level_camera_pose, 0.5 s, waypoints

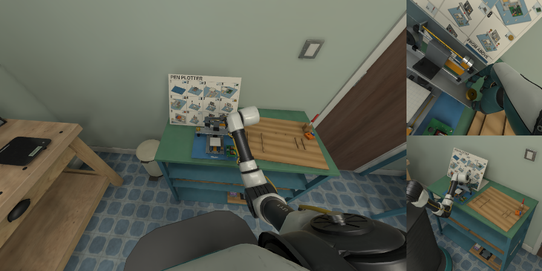R 175 578 530, 0 100 -1, 2 1 100, 8, tips 0 32 124, 30 65 125, 6 45 81, -10 41 72, -21 39 64. Base. Head -15 48. Camera 655, 0 76 65, 100 -1 0
R544645383500600499502501600008t500500500i500500500m500500500r500500500l500500500 B500500500 E500500

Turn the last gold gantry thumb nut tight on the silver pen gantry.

R544645383500600498502502600000t510510499i495488498r500500499 B500500499
